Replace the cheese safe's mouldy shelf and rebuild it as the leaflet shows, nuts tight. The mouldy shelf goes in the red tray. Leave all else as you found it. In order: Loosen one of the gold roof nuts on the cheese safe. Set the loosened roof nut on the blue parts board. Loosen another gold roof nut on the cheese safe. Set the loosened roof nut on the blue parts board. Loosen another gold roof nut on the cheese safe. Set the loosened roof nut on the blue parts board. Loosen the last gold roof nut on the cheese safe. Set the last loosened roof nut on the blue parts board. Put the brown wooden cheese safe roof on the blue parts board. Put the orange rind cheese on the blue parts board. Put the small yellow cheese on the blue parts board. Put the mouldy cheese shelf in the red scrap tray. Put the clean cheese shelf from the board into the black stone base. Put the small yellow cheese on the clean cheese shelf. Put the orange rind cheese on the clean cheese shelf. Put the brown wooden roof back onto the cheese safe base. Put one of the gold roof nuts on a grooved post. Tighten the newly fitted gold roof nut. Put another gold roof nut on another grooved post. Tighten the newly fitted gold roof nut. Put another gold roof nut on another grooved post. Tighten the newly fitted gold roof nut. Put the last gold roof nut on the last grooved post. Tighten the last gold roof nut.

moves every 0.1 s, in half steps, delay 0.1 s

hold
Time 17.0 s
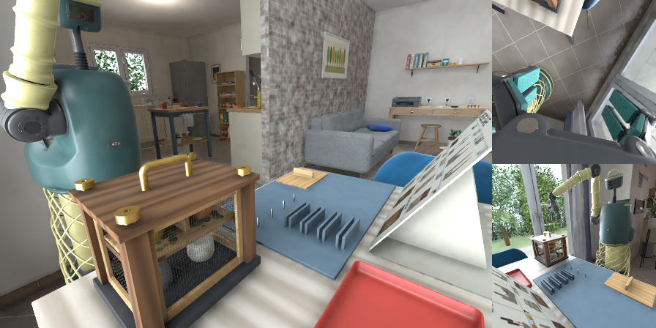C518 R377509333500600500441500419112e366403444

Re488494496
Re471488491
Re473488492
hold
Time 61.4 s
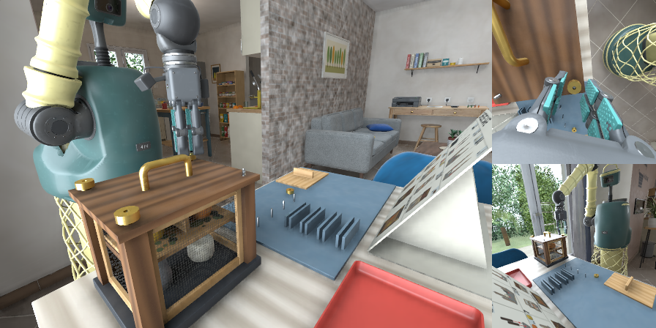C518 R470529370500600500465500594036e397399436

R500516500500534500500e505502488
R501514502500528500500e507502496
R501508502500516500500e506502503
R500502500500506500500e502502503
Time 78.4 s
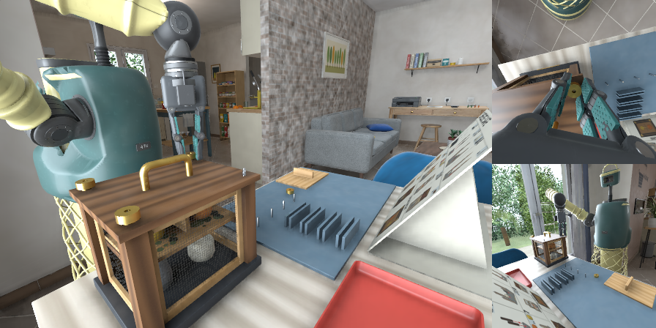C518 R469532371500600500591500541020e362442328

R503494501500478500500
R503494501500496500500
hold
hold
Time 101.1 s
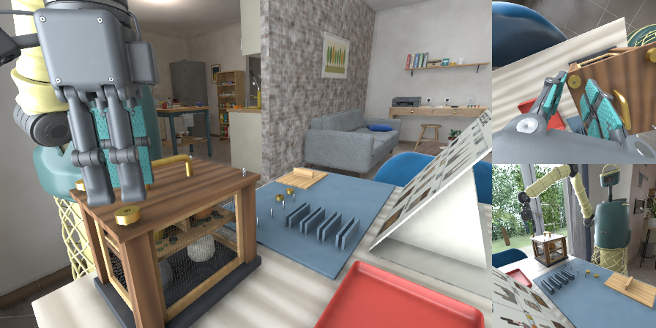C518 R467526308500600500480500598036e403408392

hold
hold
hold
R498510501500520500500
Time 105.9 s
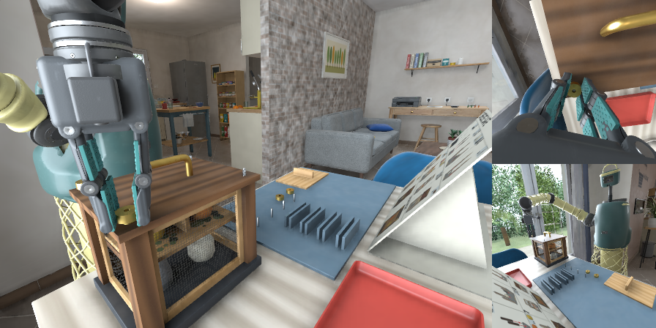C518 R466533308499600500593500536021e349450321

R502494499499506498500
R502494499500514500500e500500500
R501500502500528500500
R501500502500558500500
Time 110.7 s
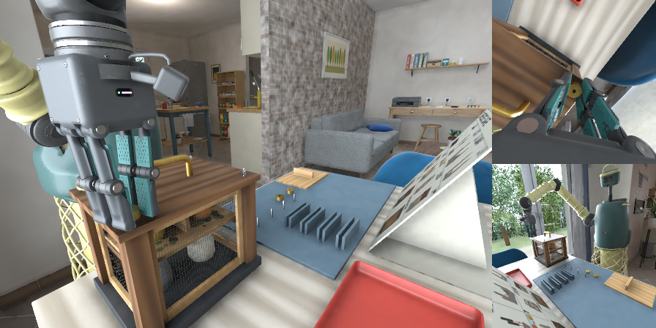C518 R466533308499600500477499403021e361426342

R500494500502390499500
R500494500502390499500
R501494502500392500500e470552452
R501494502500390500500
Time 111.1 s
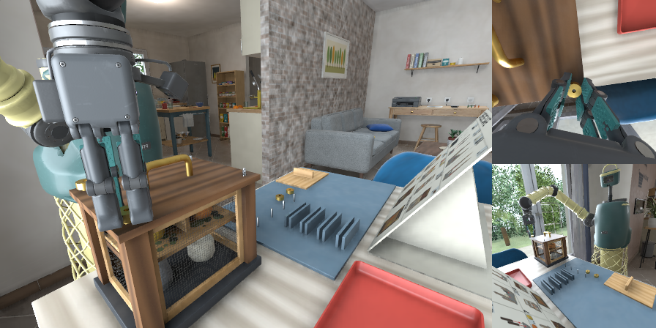C518 R466533308500600500549500413020e355434334

R502494499500390500500
R503494501500392500500e483544466
R502494499500392500500
R502494499500392500500
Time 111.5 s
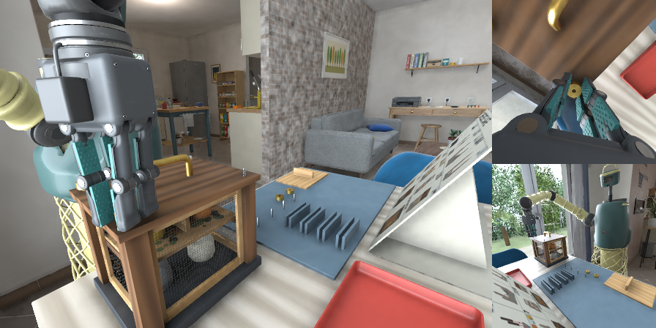C518 R466533308500600500599500487021e350446324

R502494499500400500500e490536478
R502494499500436500500
hold
hold
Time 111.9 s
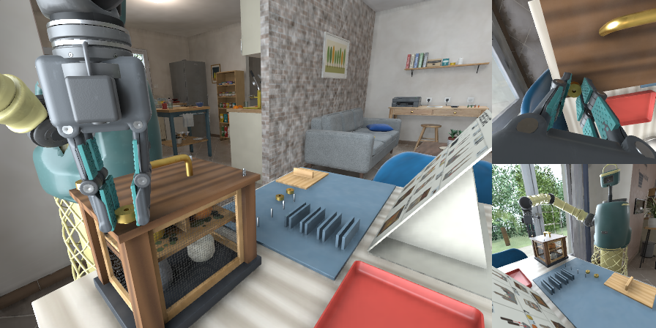C518 R466533308500600500593500536020e348451321

hold
R502494499500502500512
R502494499500506500500
R502494499500514500500
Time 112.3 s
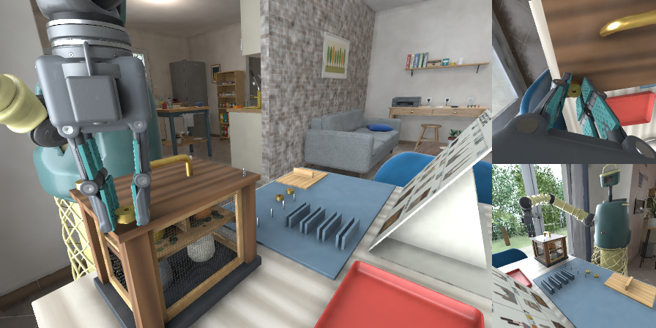C518 R466532307500600501594500534032e348451321

R500500504500528500500
R500500504500558500500e504482511
R499500503500588500500
R501500502500606500500e512462525
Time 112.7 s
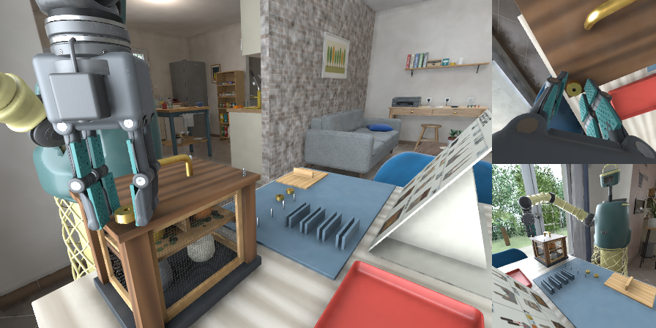C518 R466532308500600501600500492033e350447324

R501498502500608500500
R501498502500608500500e516458532
R499500503500610500500
R499498503500610500500e520454539
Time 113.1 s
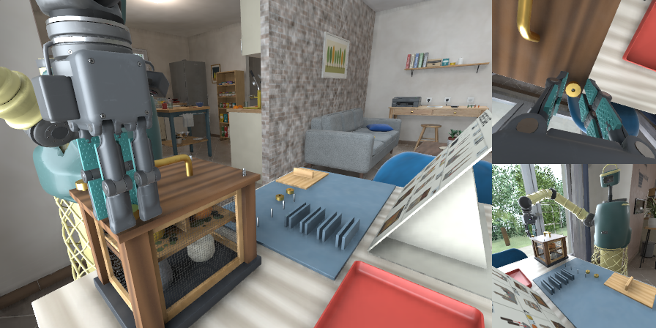C518 R466532308500600501561500421033e353438331

R499498503500608500500
R501498502499610498500e528452544
R501500502500610500500
R500498500500608500500
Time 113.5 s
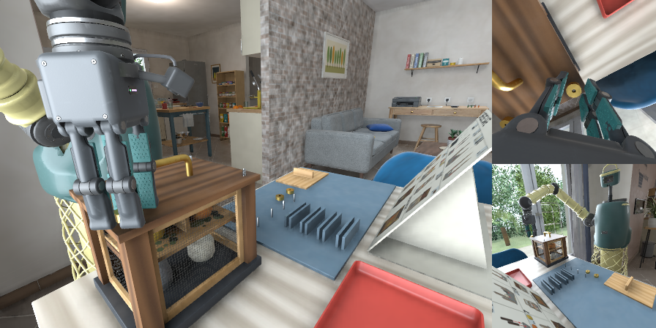C518 R466532308500600500482501402033e360427341

R500498500500608500500e539454556
R499498503500608500500
R498500501500610500500e547460563
R501500502500610500500
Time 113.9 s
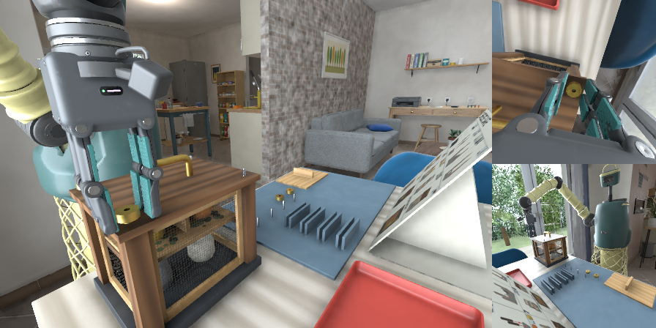C518 R466532308500600500415500447033e369417354

R501500502500608500500e554468566
R501498502500608500500
R498500501500608500500e559476567
R500500500500608500500
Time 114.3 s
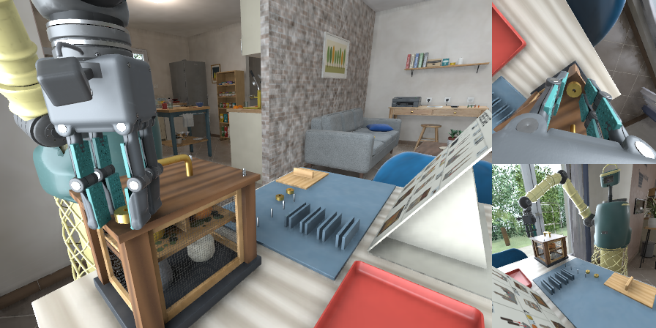C518 R466532308500600500402500517033e379412365

R501500502500608500500e567486568
R501498502498610501500
R499500503498604501500e565496564
R501500502500566500500
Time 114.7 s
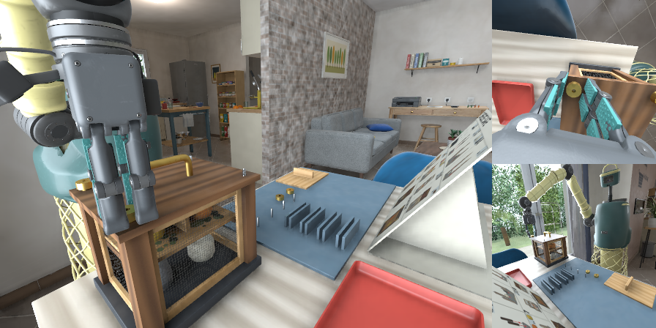C518 R466532308500600500455500589033e397409383

R499500498500524500500
hold
hold
hold
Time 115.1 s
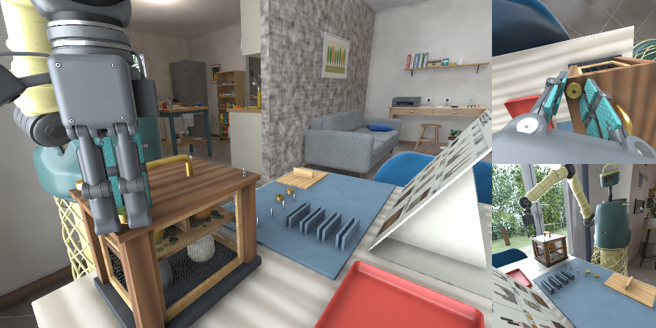C518 R466532308500600500465500593033e398409385

hold
R500500500500498500479
R501498502500494500500
R501498502500486500500
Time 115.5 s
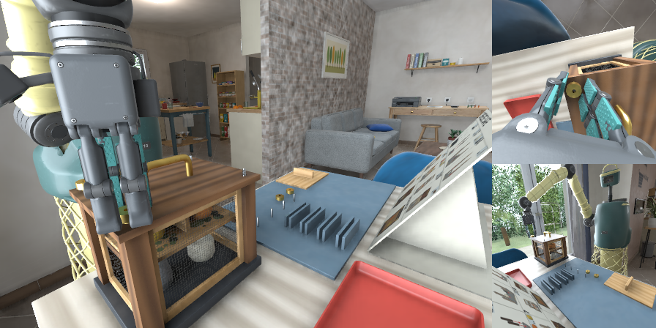C518 R466532308500600500462500593021e398409385

R499498503500474500500
R499498503500440500500
R498498501500406500500
R498498501502392499500e429510428
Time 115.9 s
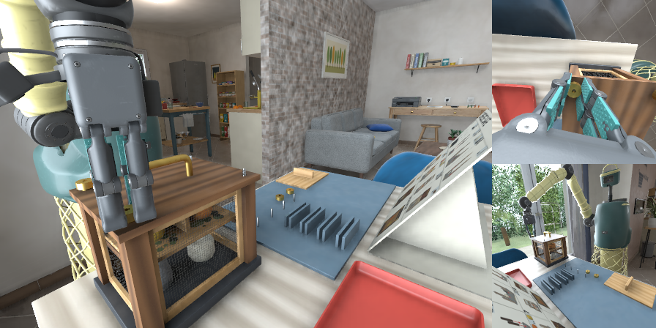C518 R466532308500600499427500568021e391409378

R500498500502390499500
R501496502503390501500e430520422
R501496502501390502500
R501496502502390499500
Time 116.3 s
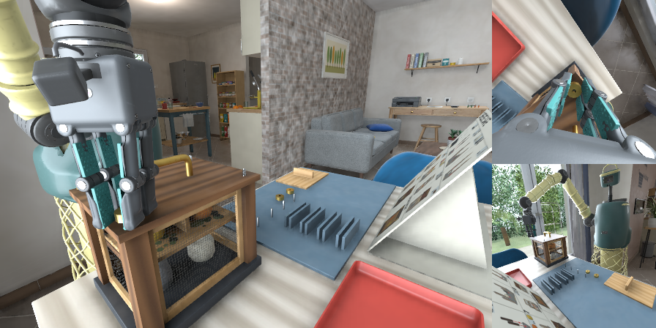C518 R466532308499600499400499491021e377413363

R501496502502390499500e437538426
R500496500502390499500
R500496500502392499500e447546431
R501496502500392500500
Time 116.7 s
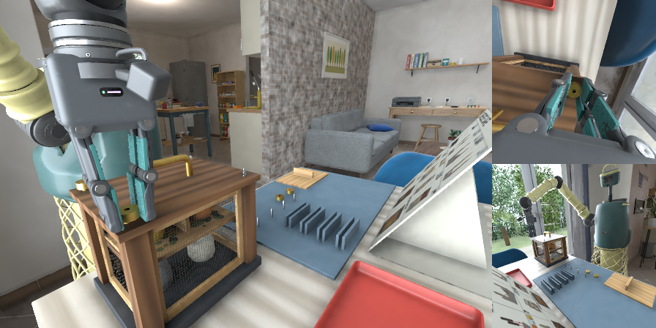C518 R466532308500600500440500420020e365421348

R501494502500392500500e456550440
R501494502500390500500
R501494502502392499500
R501494502500392500500e469550451
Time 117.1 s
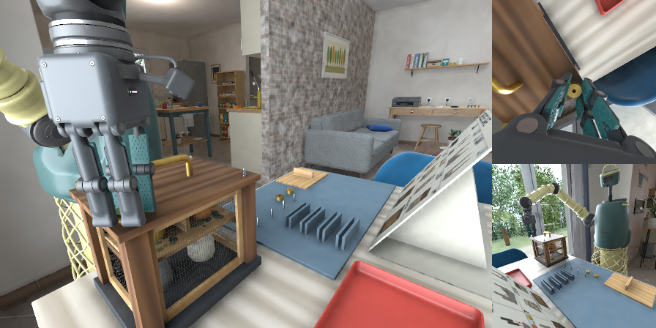C518 R466532308500600500519500402021e356432336

R501494502500390500500
R502494499500390500500
R502494499500390500500e482548464
R503494501501392502500
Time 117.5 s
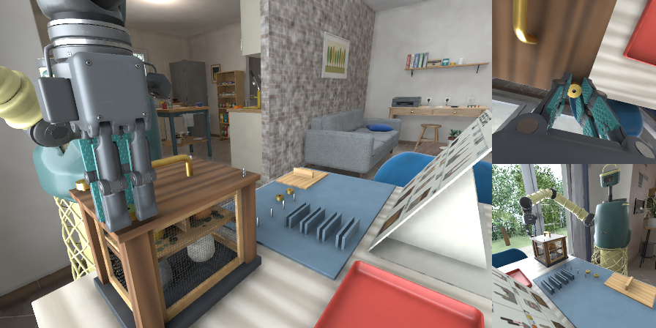C518 R466532308500600500580500440020e352440329

R502494499501392502500e488542470
R502494499500394500500
R500494500500400500500
R502494499500436500500
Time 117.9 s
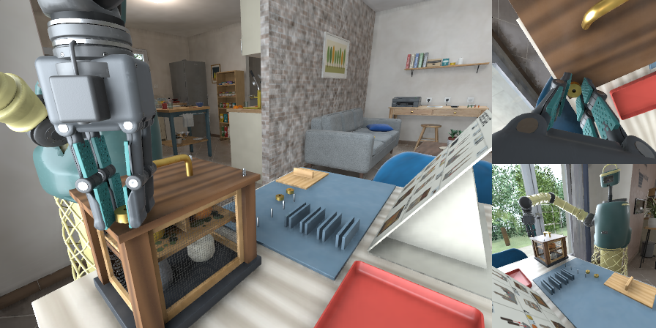C518 R466532308500600500599500517020e349449322

R502494499500476500500
hold
hold
R502494499499502498512e499502498
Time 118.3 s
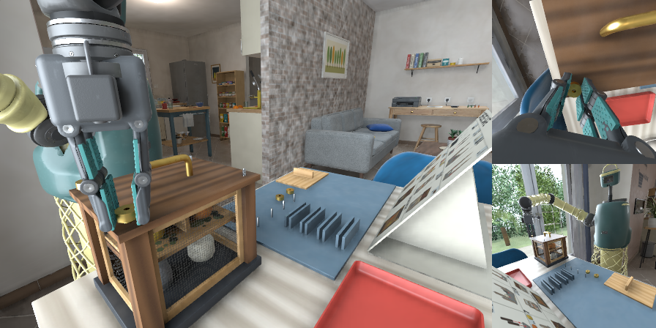C518 R466532308500600501593500536020e349451321

R502494499499506498500e499502498
R501496502500516500500e502496503
R500502504500528500500
R500500504500558500500
